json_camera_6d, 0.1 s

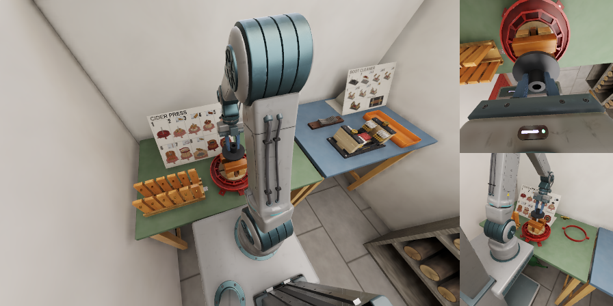R 14 -27 678, 9 81 58, 96 -22 17, 31. Base. Camera 763, 0 -60 -80
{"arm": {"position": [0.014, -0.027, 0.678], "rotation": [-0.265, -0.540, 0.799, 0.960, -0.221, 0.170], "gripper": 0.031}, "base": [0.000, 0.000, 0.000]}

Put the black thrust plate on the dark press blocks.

{"arm": {"position": [0.014, -0.016, 0.693], "rotation": [-0.266, -0.540, 0.799, 0.960, -0.222, 0.170], "gripper": 0.000}, "base": [0.000, 0.000, 0.000]}
